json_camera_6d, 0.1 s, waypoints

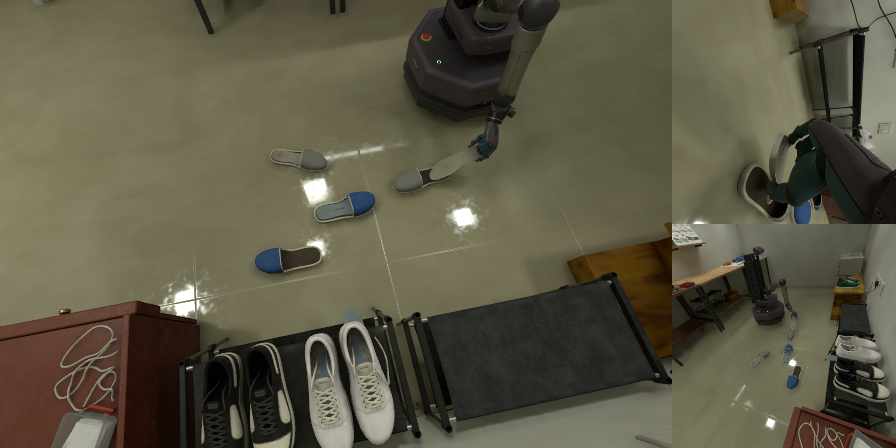R 590 -302 1358, -53 45 72, 26 89 -37, 37, tips 15 11 124, 15 81 125, 6 45 63, -10 43 56, -22 42 51. Base. Camera 1308, -3 -36 -93
{"arm": {"position": [0.590, -0.302, 1.358], "rotation": [0.809, 0.007, 0.587, 0.262, 0.891, -0.372], "gripper": 0.037, "thumb": [0.015, 0.011, 0.124], "index": [0.015, 0.081, 0.125], "middle": [0.006, 0.045, 0.063], "ring": [-0.010, 0.043, 0.056], "little": [-0.022, 0.042, 0.051]}, "base": [0.000, 0.000, 0.000]}

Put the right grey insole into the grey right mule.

{"arm": {"position": [0.553, -0.264, 1.414], "rotation": [0.809, 0.005, 0.588, 0.265, 0.889, -0.373], "gripper": 0.021, "thumb": [0.015, 0.026, 0.122], "index": [0.016, 0.066, 0.123], "middle": [0.006, 0.045, 0.062], "ring": [-0.010, 0.043, 0.056], "little": [-0.022, 0.042, 0.051]}, "base": [0.000, 0.000, 0.001]}
